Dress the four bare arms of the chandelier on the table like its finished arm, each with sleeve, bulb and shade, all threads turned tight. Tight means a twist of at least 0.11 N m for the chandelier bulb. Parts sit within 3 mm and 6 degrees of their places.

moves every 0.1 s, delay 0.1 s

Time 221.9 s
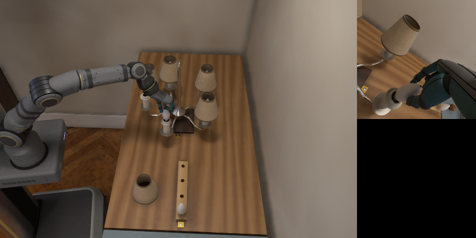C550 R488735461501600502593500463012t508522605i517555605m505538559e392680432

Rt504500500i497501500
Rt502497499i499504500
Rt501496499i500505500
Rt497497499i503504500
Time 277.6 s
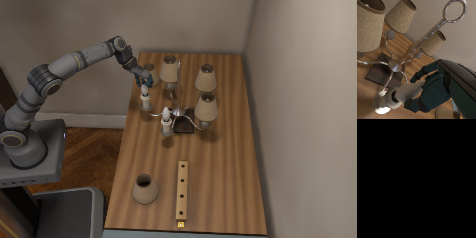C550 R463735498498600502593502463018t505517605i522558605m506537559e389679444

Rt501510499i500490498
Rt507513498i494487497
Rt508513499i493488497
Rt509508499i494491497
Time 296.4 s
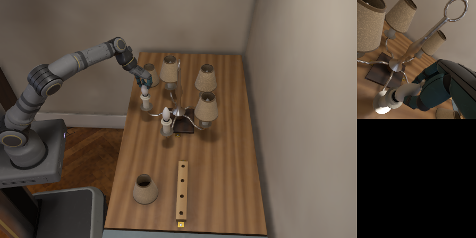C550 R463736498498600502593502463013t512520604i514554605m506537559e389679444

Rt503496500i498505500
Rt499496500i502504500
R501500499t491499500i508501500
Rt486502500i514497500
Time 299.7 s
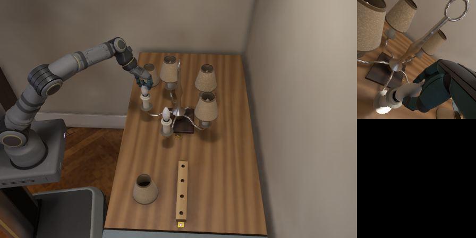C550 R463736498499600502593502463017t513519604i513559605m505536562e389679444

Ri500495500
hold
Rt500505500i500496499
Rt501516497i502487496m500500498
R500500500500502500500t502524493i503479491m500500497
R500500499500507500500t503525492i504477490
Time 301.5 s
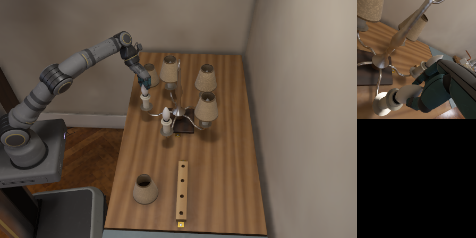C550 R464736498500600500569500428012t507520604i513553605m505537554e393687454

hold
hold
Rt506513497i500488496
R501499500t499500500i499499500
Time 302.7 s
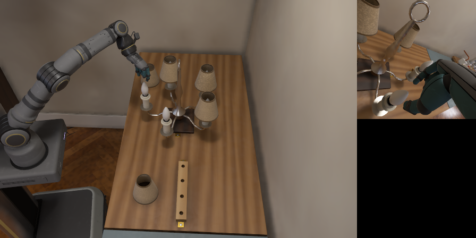C550 R463722501505600505569500428025t509513604i513563605m505537557e391685455

R480498547515496485500i500502500m500500504
R480512550516495484500t502500500m500499504
R481526551517495484500
R483536550517494485500m500500501
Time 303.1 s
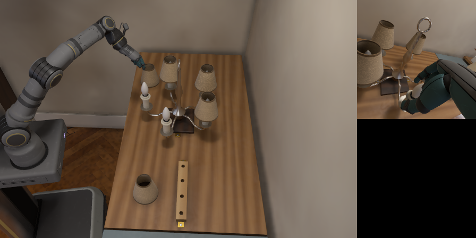C550 R457722517522595522573499431027t512512605i513566605m505537562e386681455

R486544547517493486500
R489548545517493487500
R492550544517493488500
R495551543517493488500
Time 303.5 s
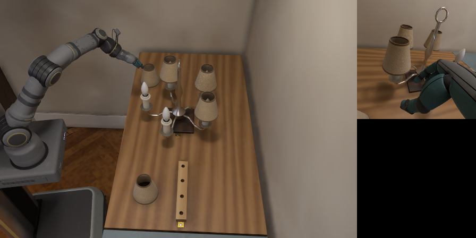C550 R453736534535584542577500437027t513512605i513566605m505537562e384681458

R497552543517492488500
R500551542517492489500
R502546538516493490500
R505538533514494491500
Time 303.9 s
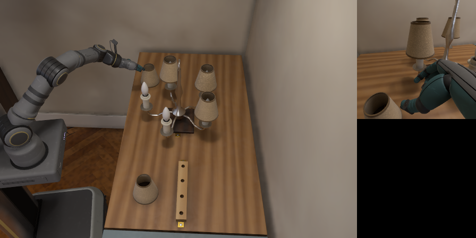C550 R452751548540571558582500443027t513512605i513566605m505537562e386689466

R506527524510496493500
R506516515507498495500
R503508508504499497500
R502503502
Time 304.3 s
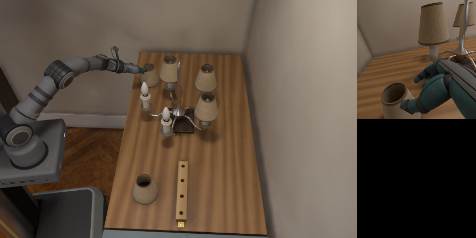C550 R453761558542559568585500448027t513512605i513566605m505537562e388698473

hold
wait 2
Rt500498501i500504501m500500504
Rt500491501i502511501m499501518
Rt500483500i503515500m498518535
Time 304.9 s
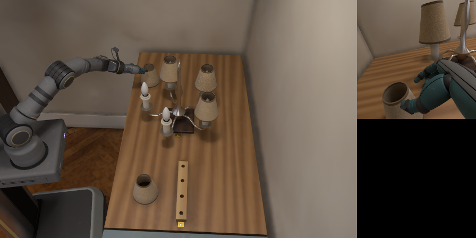C550 R454762558543558570585500448028t513512605i513567606m505537563e388699473

Rt500481498i505518498m499546538
Rt500485498i502513498m499546526
Ri502508498m500536510
Rm500518500
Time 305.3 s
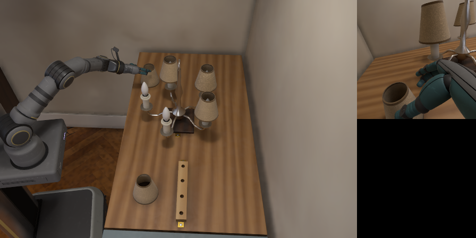C550 R454762558543558570585500448073t513493604i517587605m503571605e388699473

hold
hold
R508508509t500509501i500496500m500495500
R516517519501500500500i500496500
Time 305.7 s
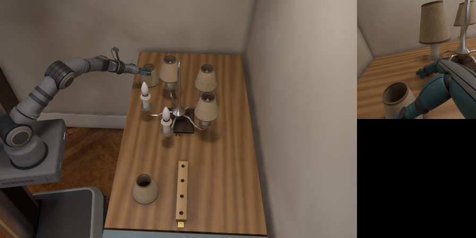C550 R454762558543558570585500448081t513490603i517587605m503589605e388699473

R520523525t500508501i500497500
R518520524t500506500i501501499m500495500
R512514517t500506500i501503498m500495500
R507508509t500506500m500495500
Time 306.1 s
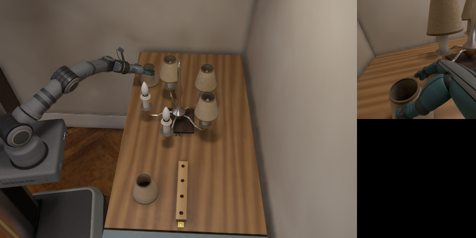C550 R459768566543558570585500448070t513499604i517579607m504583605e389711479

R503503504t500506500i500508498m500495500
Rt500506500m500495500
Rt500502500i500506498m500499500
Rt500506500i500499500m500498500
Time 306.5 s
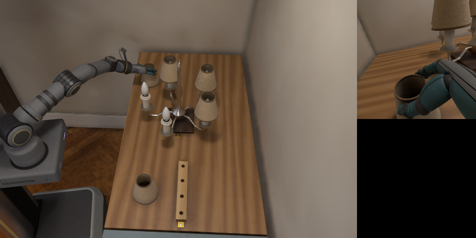C550 R461771568543557570585500448065t513504604i518584606m504578605e389717481

Rt500509500i500496501m500497500
hold
Rt499509500i500496501m500494500
Rt499507500
hold
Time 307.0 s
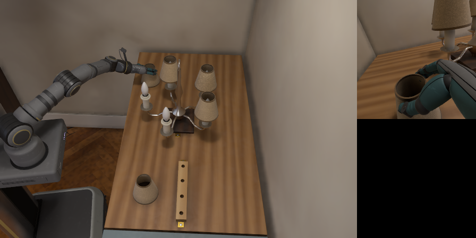C550 R461771568543557570585500448061t513507604i518581606m504579605e388717481

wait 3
R501495499
R500488498
R500476496500502500500
R499464492500505500500
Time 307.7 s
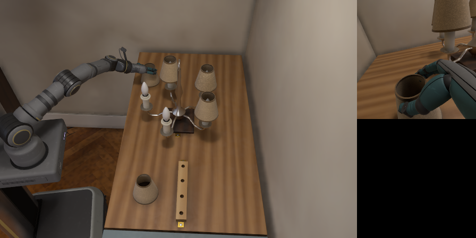C550 R461769568543557570585500448061t513507604i518580607m503579605e389716481

R498453486500507500500
R497445480500508500500
R495441474500509500500
R495440470500509500500
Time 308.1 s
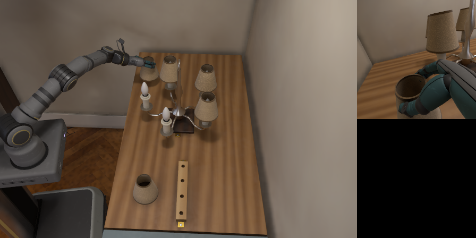C550 R460753564548557567581500441061t513507604i518580607m503579605e388707478

R494440468500508501500
R495441466500507501500
R495442464500507500500
R495444462500506500500
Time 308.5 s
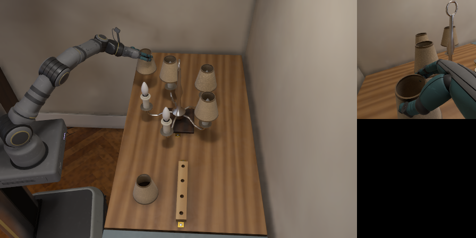C550 R459733553554557562575501434061t513507604i518580607m503579605e386692470

R496446458500507500500
R497448455500506500500
R499452451499507500500
R500457448499507500500
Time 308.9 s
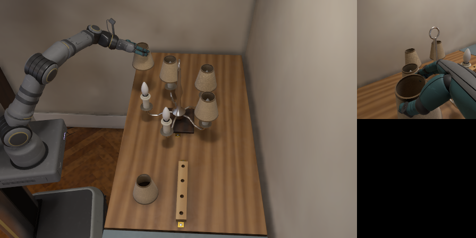C550 R457715539558557558570500429061t513507604i518580607m503579605e381680459

R502464444500508500500
R505471441500509500500
R508481438500511501500
R510490438500512501500
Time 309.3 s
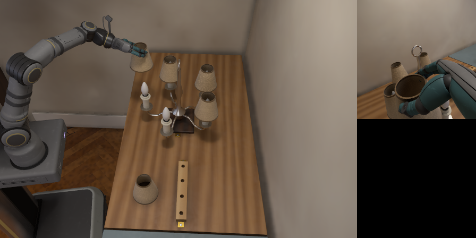C550 R458704523563557553564500424061t513507604i518580607m503579605e373671448

R511499443500512501500
R510505452500512500500
R508507466499510500500
R506507479499508500500
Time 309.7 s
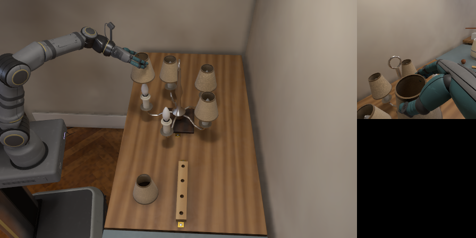C550 R461703503569557544554501416061t513507604i518580607m503579605e367667442

R503504489
hold
hold
R501500499
